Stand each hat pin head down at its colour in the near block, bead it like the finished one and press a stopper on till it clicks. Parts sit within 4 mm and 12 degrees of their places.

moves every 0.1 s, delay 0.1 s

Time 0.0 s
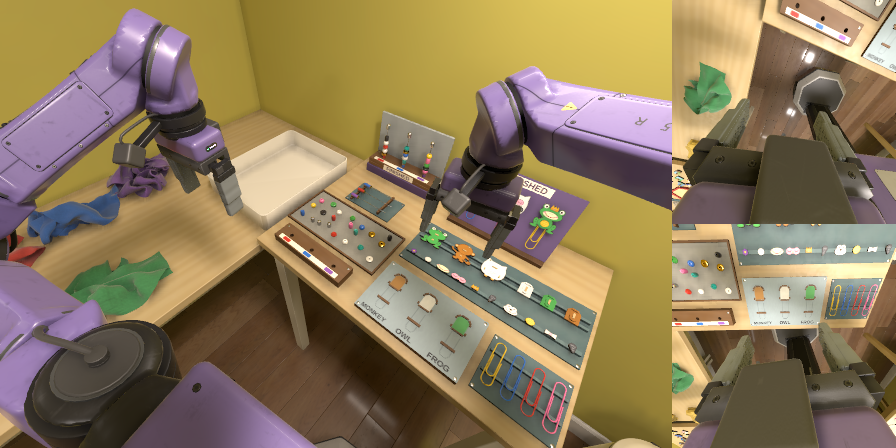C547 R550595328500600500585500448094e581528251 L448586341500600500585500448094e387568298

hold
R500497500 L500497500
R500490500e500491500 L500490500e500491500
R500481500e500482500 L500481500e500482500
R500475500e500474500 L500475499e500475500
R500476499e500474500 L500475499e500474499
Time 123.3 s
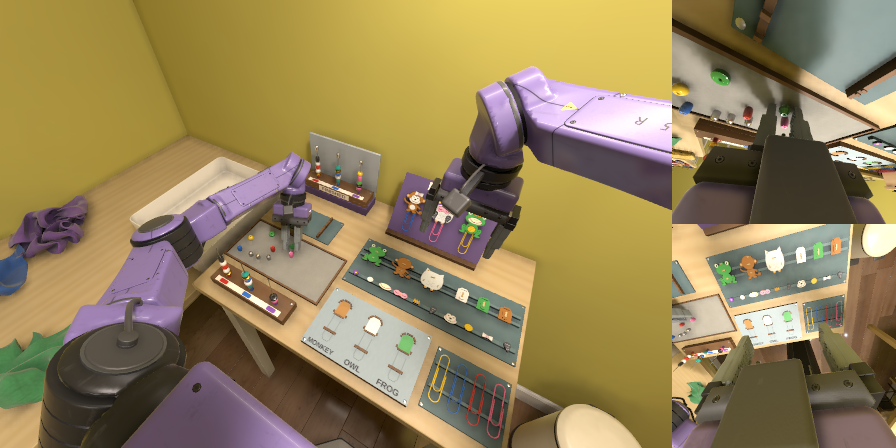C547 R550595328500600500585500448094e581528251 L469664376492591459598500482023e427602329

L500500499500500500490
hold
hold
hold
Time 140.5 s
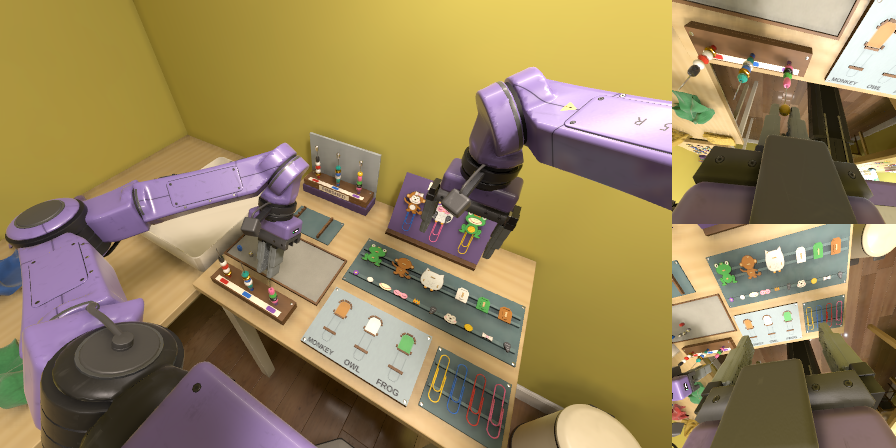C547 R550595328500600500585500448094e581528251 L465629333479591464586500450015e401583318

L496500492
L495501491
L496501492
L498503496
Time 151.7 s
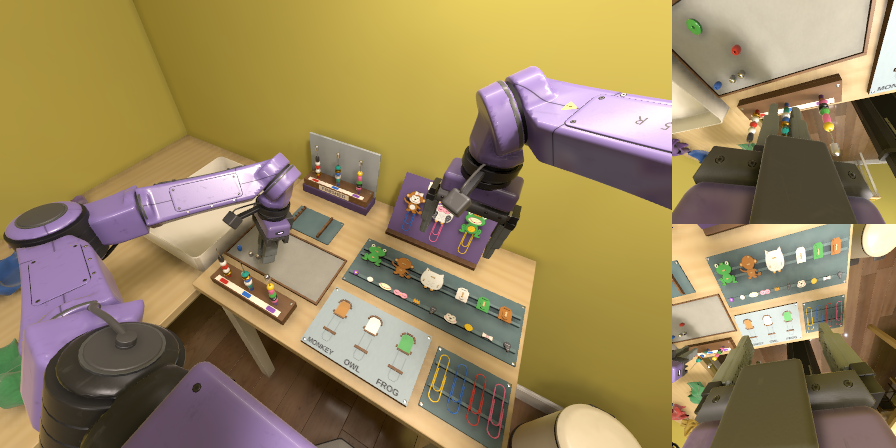C547 R550595328500600500585500448094e581528251 L458642352476596485547498412018e400583317

L486517520501523497500
L486518520501523497500
L486518520502523497500
L486517519502523498500
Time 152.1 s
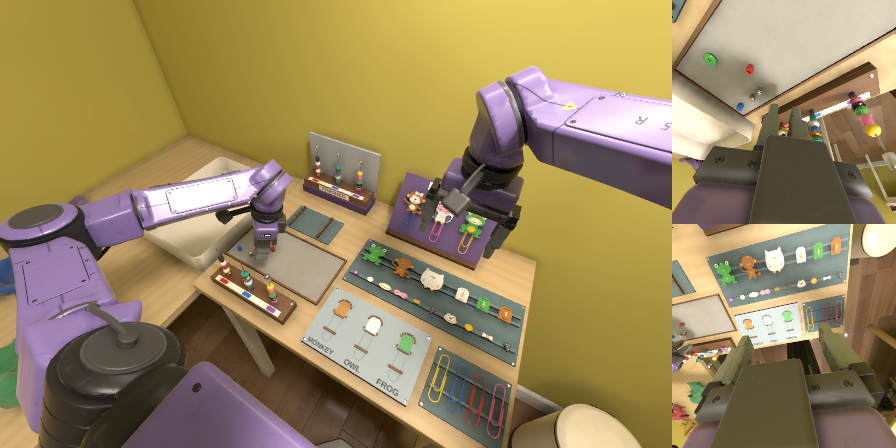C547 R550595328500600500585500448094e581528251 L453649359476597493520497402018e399583316

L487517519502523498500
L488516519502523497500
L489514516501519498500
L492510512501514498500
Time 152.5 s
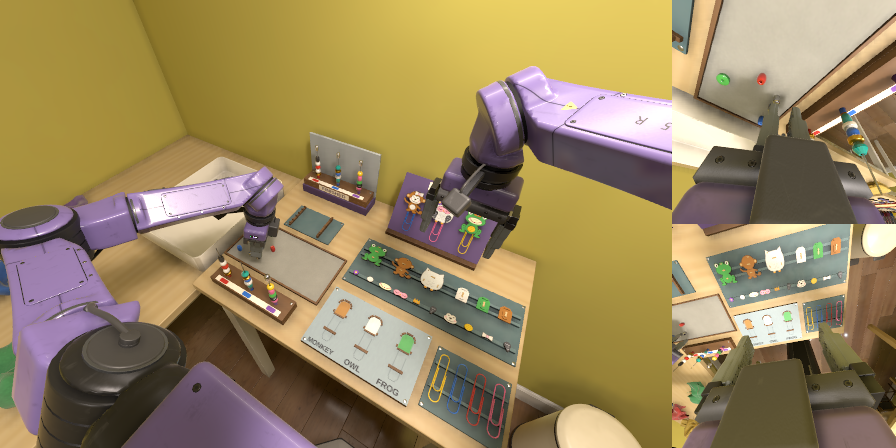C547 R550595328500600500585500448094e581528251 L448655366478598501491499400018e397582314

L496505507
hold
hold
hold
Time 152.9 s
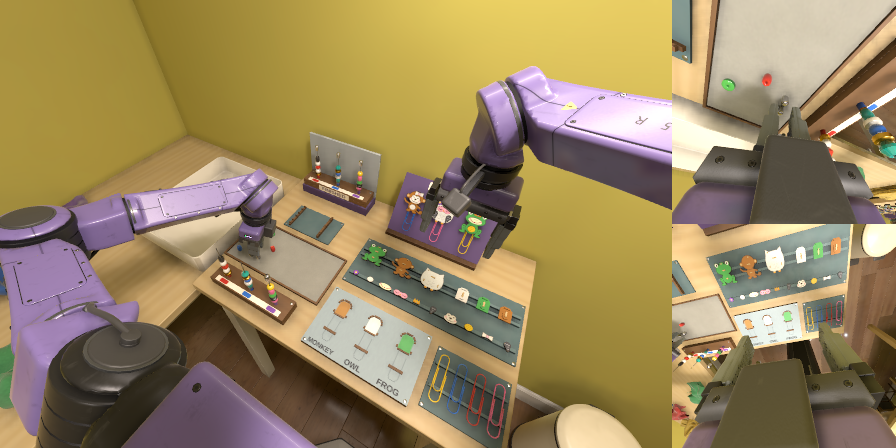C547 R550595328500600500585500448094e581528251 L446657369480598503483500402018e397582313

L500507499
L500513499
L501517499500501500500
L501515500
L501510500
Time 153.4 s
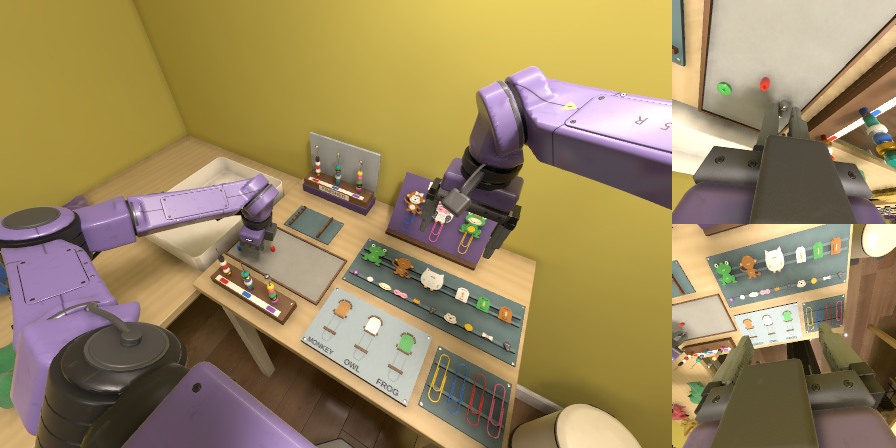C547 R550595328500600500585500448094e581528251 L446660369480598503483500402018e397583314

hold
hold
hold
L500499500500500500482
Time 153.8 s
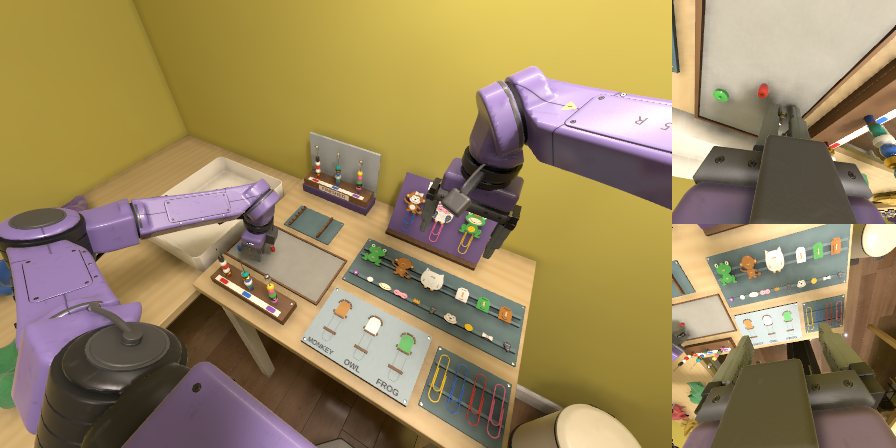C547 R550595328500600500585500448094e581528251 L447663369480598504482500402018e397583314

hold
hold
L500500500
L500497499500497500500
L500493498500492500500
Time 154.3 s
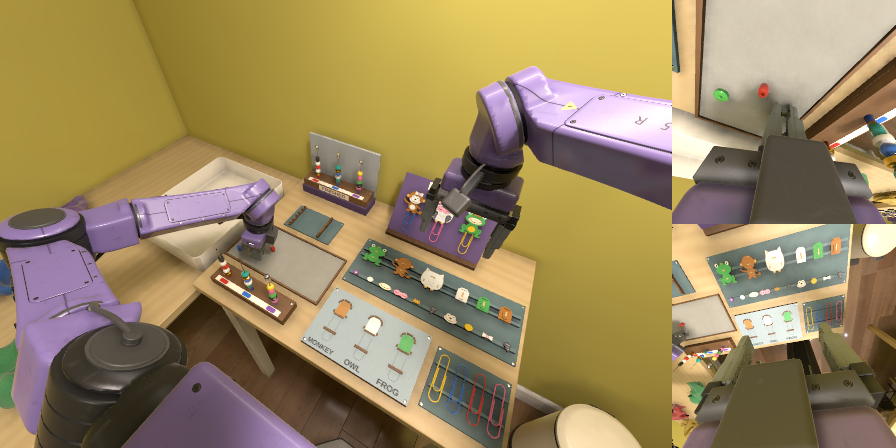C547 R550595328500600500585500448094e581528251 L447663369480598504482500402010e397583314

L500486496500486500500
L500480495500481500500
L500476494500478500500
L500476494500477500500
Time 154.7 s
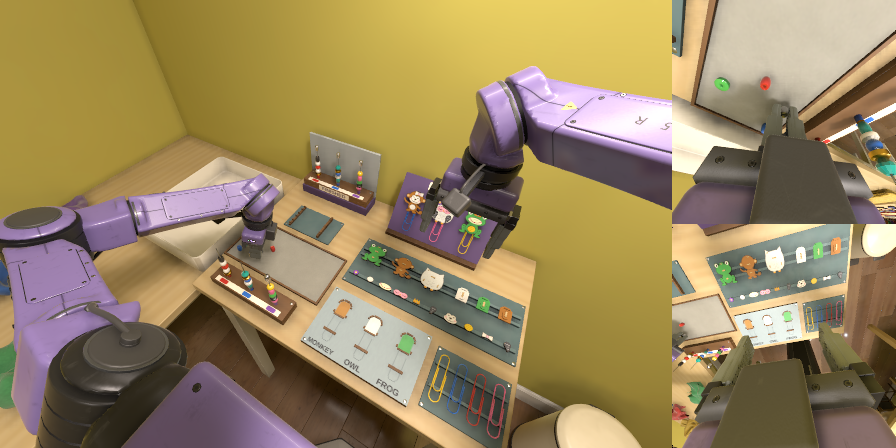C547 R550595328500600500585500448094e581528251 L447659368479598501496500400010e397582314

L501476493500477500500
L501476493499477500500
L501476493499477500500
L500476494499477500500
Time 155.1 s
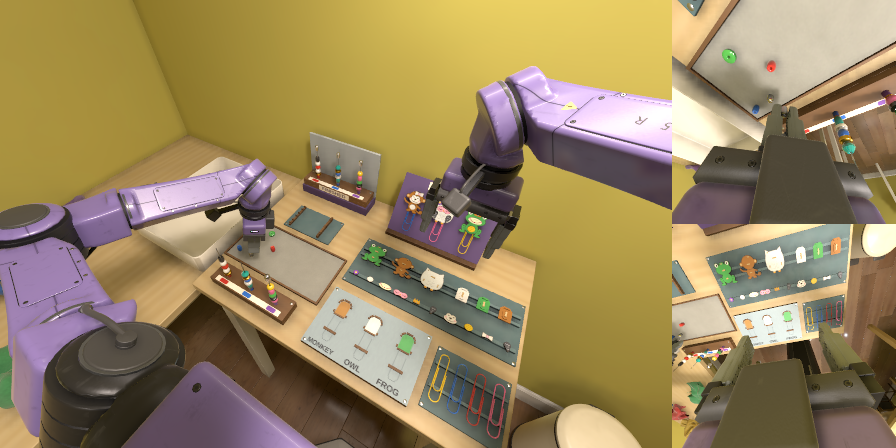C547 R550595328500600500585500448094e581528251 L447650365480598495524500403010e396580313

L501476494500477500500
L501476494500476500500
L501476494500476500500
L501476494500477500500
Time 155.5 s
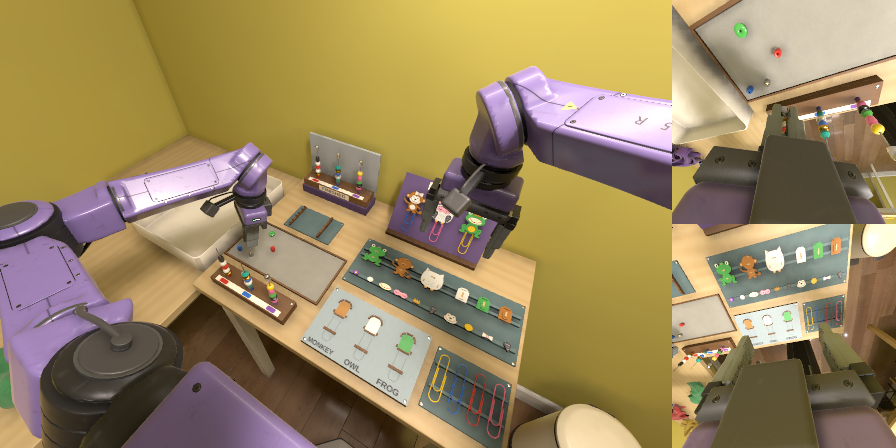C547 R550595328500600500585500448094e581528251 L447642363482598490551500414010e395578312

L501476493500477500500
L502476491499477500500
L503478481499478500500
L505481467499480500500
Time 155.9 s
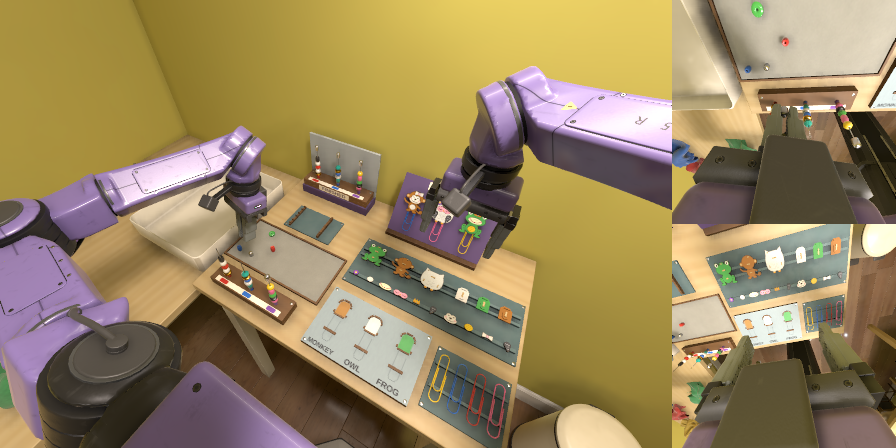C547 R550595328500600500585500448094e581528251 L447633361486598485573500432010e394577311

L506487458500484501500
L506493459
L504498470499496500500
L502501484
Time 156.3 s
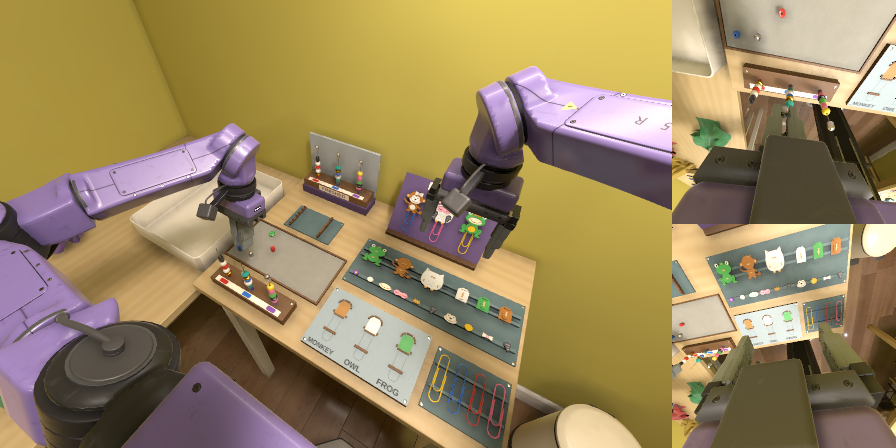C547 R550595328500600500585500448094e581528251 L449628349489598483586501449010e390573305

hold
L500501500500500500500
hold
hold
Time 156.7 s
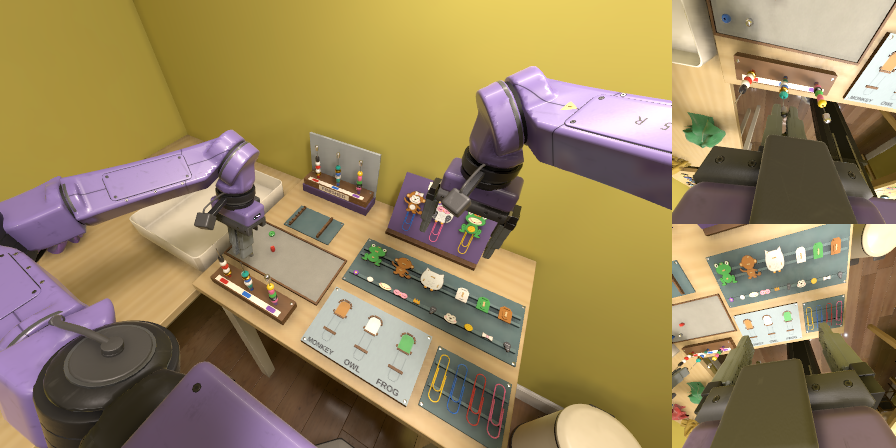C547 R550595328500600500585500448094e581528251 L450628344490598482586500450010e389572303

L498500496e498493495
L496500492
L495501491
L496501493
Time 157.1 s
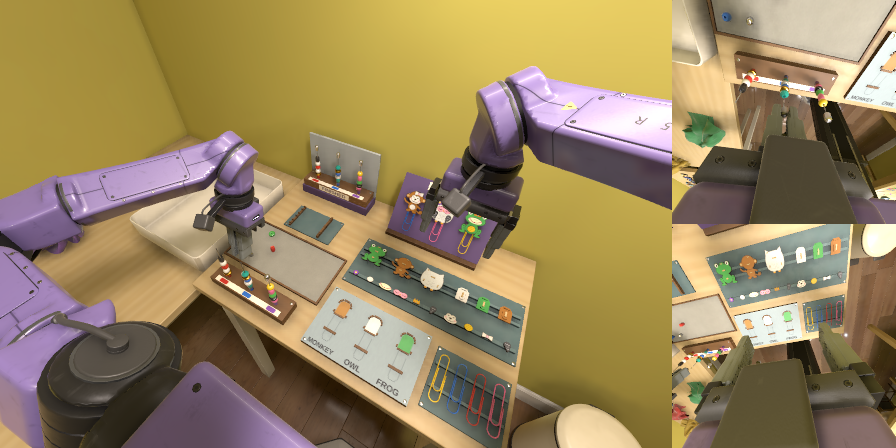C547 R550595328500600500585500448094e581528251 L449628343489598482586500450010e388570302

L498503496
L499505498
L500508500
L500510500
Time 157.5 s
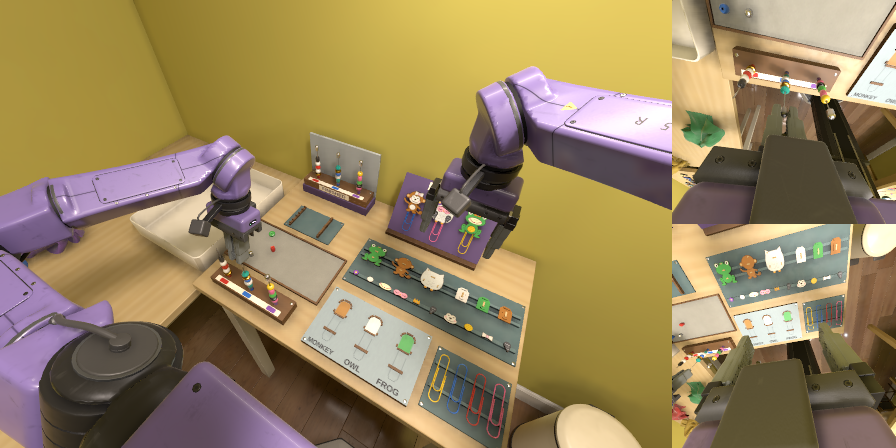C547 R550595328500600500585500448094e581528251 L448629342489598482586500450010e388569301

L500511500
L500510500
L500510500
L500512500
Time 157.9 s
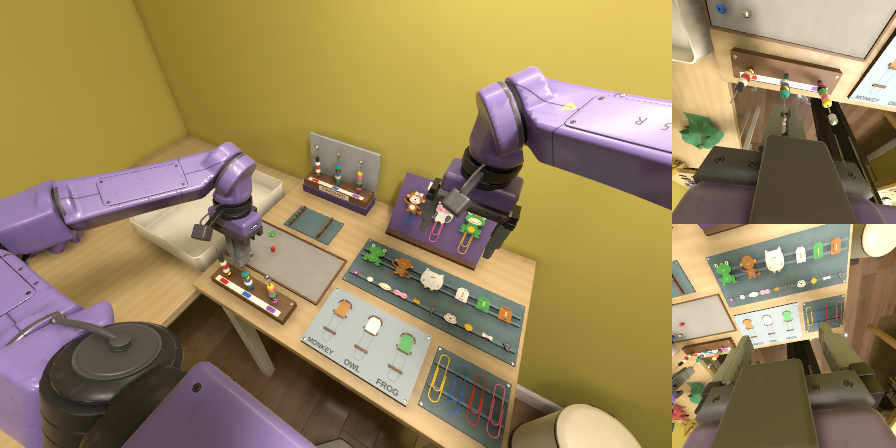C547 R550595328500600500585500448094e581528251 L448632342489598482586500450010e388570301

L499513501
L499513502
hold
hold
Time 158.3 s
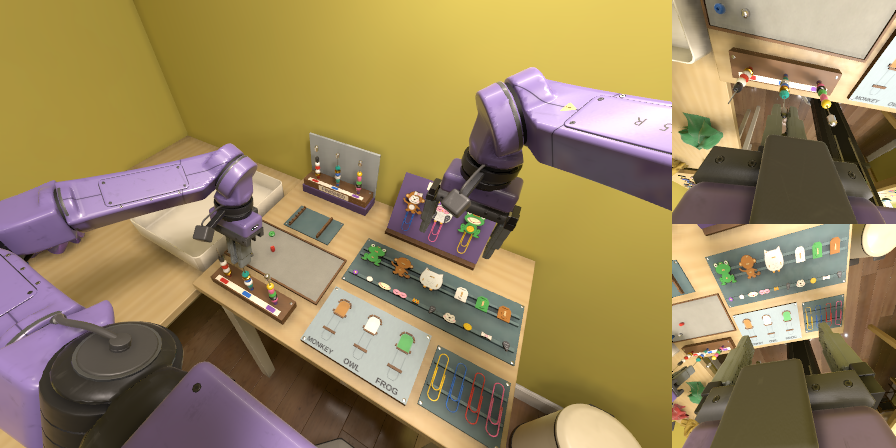C547 R550595328500600500585500448094e581528252 L448633342489598482586500450010e388570302

L498507500
L498502500
L498498501
L499495501
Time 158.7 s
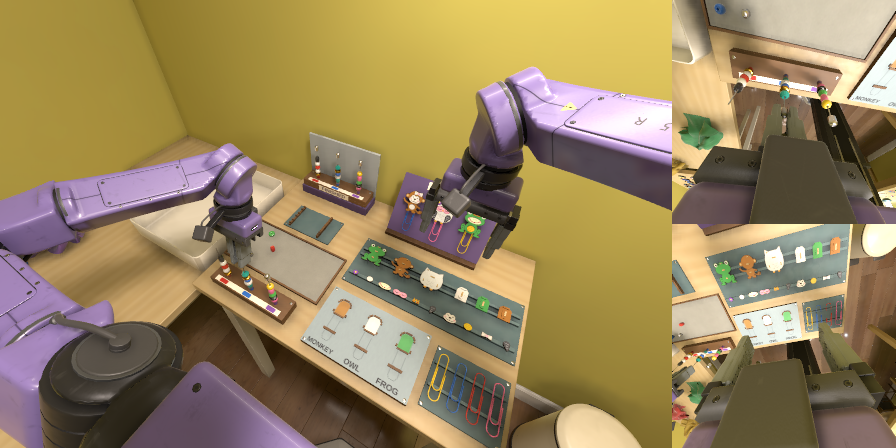C547 R550595328500600500585500448094e581528251 L448632342489598482586500450010e388570301

L500494500
hold
hold
hold
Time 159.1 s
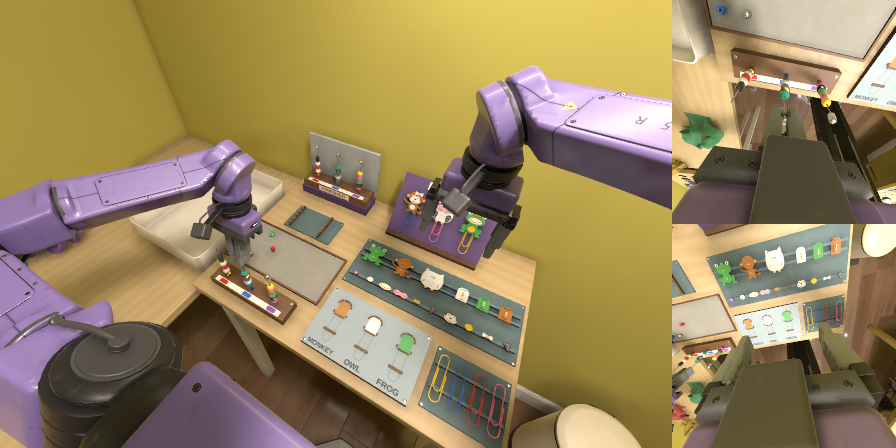C547 R550595328500600500585500448094e581528251 L448631342490598482586500450010e388570301

hold
L500503500
L500505499
L500505499
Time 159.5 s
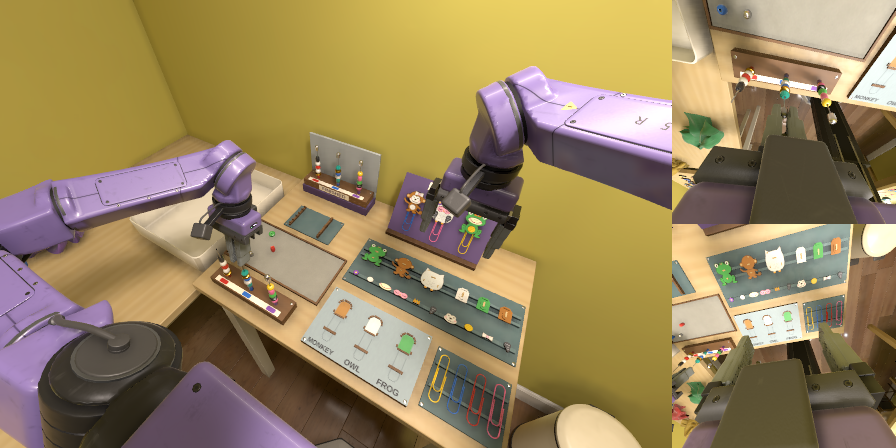C547 R550595328500600500585500448094e581528251 L448631342490598482586500450010e388570301

L500503499500500500510
L500501500500500500507
hold
hold
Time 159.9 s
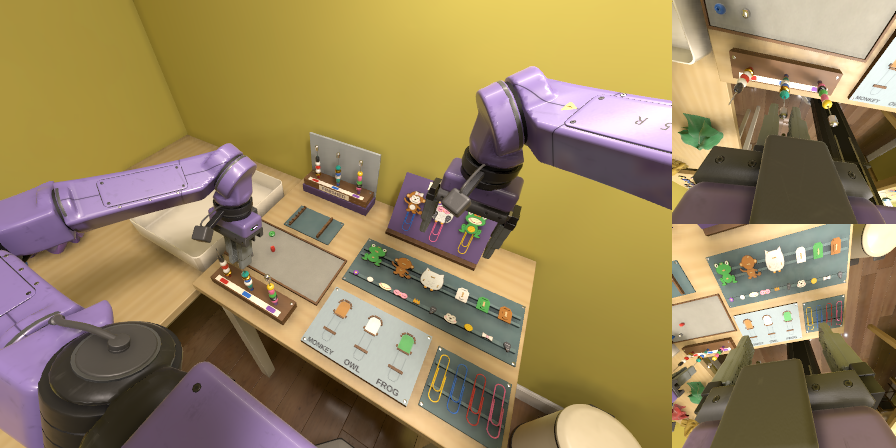C547 R550595328500600500585500448094e581528251 L448632342490598482586500450017e388570301

L501499502
L506496510
L510496521
L506508532
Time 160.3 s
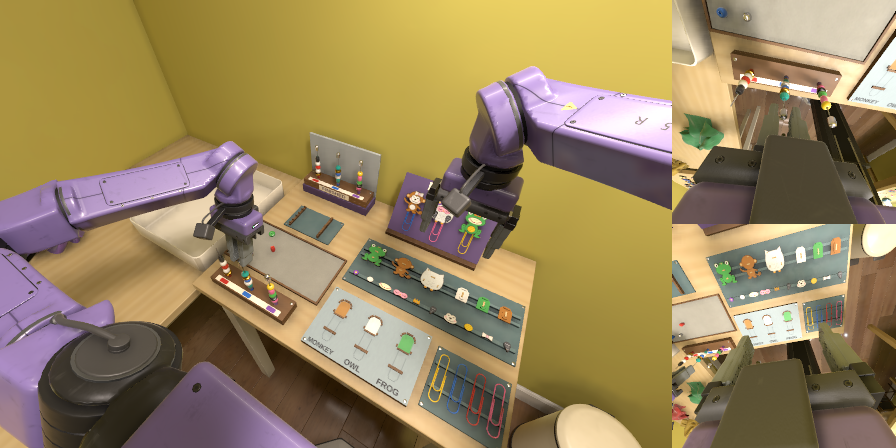C547 R550595328500600500585500448094e581528251 L449632344490598482586500450017e388570302

L497524538
L488538540
L484544539
L482545538
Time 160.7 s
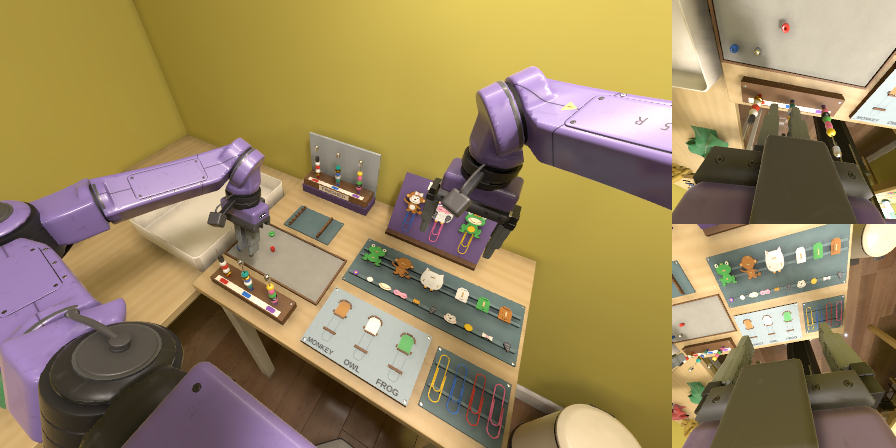C547 R550595328500600500585500448094e581528251 L448640356490598481586500450017e392576309

L482544536
L485536530
L489527522
L494515513
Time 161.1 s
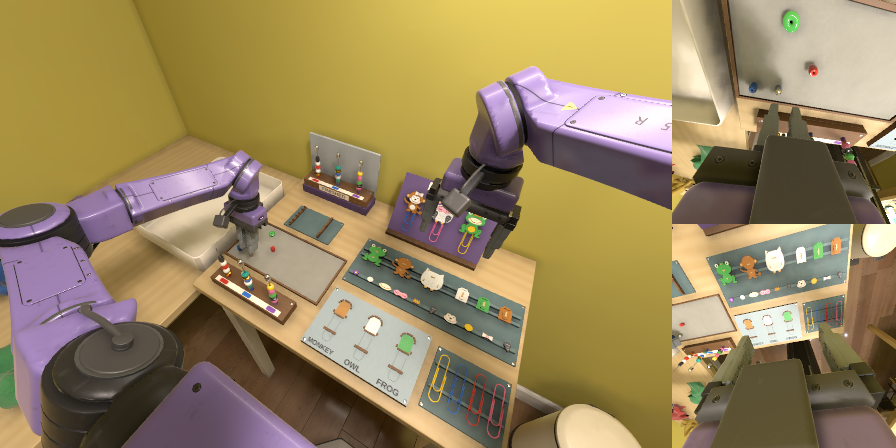C547 R550595328500600500585500448094e581528251 L442654368490598481586499450017e397581314

hold
hold
hold
hold
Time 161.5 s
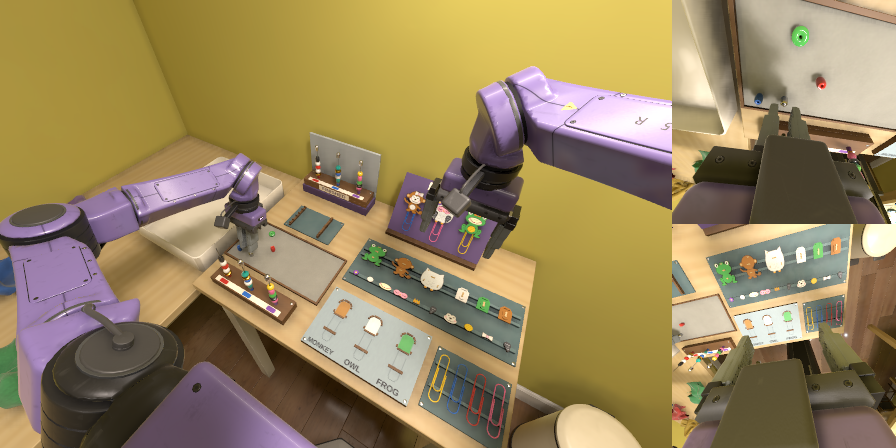C547 R550595328500600500585500448094e581528251 L441657371490598482586500450017e398583316

L500507500
L500513500
L500517499
L500514500
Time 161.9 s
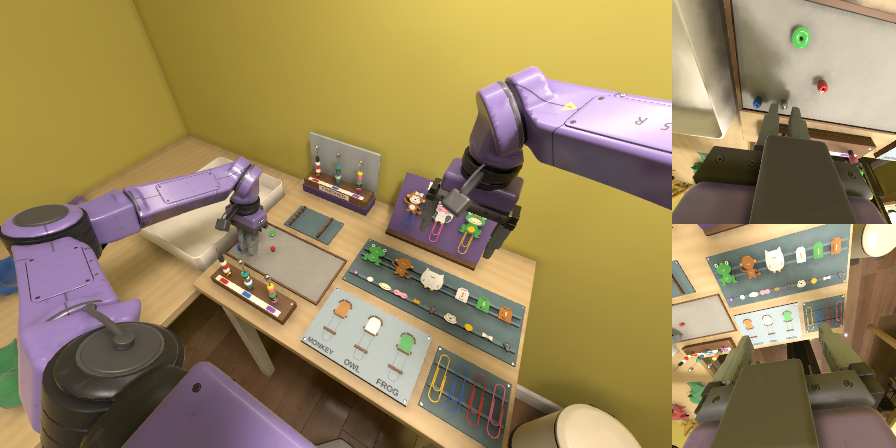C547 R550595328500600500585500448094e581528251 L441660371489598482586500449017e399583316

L500509500
hold
hold
hold
